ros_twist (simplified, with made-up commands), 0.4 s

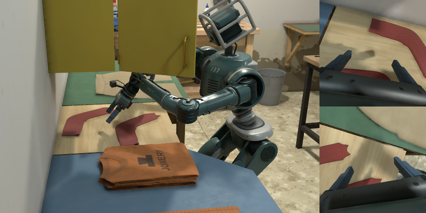R 399 -221 958, 12 -32 -94, -93 -37 0, 110. L 614 22 903, 63 -11 -77, -18 -98 -1, 110. Base. Camera 920 1776 1622, -28 -89 -36, -96 29 1

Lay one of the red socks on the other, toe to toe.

right_twist: {linear: {x: 0.000, y: 0.000, z: 0.000}, angular: {x: 0.00, y: 0.00, z: 0.00}}
right_gripper: {position: 0.110}
left_twist: {linear: {x: 0.000, y: 0.000, z: 0.000}, angular: {x: 0.00, y: 0.00, z: 0.00}}
left_gripper: {position: 0.110}
cmd_vel: {linear: {x: 0.091, y: 0.032}, angular: {z: -0.048}}
